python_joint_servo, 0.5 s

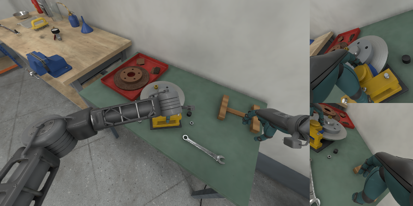R joints -8 95 14 128 77 -60 35, 468 -345 188, 0 -1 -100, 99 16 0, 51, tips 15 14 124, 23 80 125, 6 80 125, -10 40 66. L joints 79 15 -83 90 44 -88 82, 587 -26 101, -1 -1 -100, -99 -16 2, 94, tips 15 7 124, 24 -101 125, 7 -101 125, -10 -40 66. Torso joints 287. Base. Camera 234 5 624, 61 4 -79, 7 -100 0
right.servo_j([-0.144, 1.657, 0.242, 2.232, 1.339, -1.050, 0.608])
right.gripper.move(0.051)
right.move_thumb(0.015, 0.014, 0.124)
right.move_index(0.023, 0.080, 0.125)
right.move_middle(0.006, 0.080, 0.125)
right.move_ring(-0.010, 0.040, 0.066)
left.servo_j([1.375, 0.264, -1.454, 1.564, 0.760, -1.537, 1.438])
left.gripper.move(0.094)
left.move_thumb(0.015, 0.007, 0.124)
left.move_index(0.024, -0.101, 0.125)
left.move_middle(0.007, -0.101, 0.125)
left.move_ring(-0.010, -0.040, 0.066)
torso.move(0.287)
base.move(0.000, 0.000, 0.000)

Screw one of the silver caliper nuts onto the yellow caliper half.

right.servo_j([-0.143, 1.656, 0.242, 2.232, 1.339, -1.052, 0.608])
left.servo_j([1.406, 0.262, -1.419, 1.572, 0.789, -1.577, 1.417])
left.move_thumb(0.015, 0.008, 0.124)
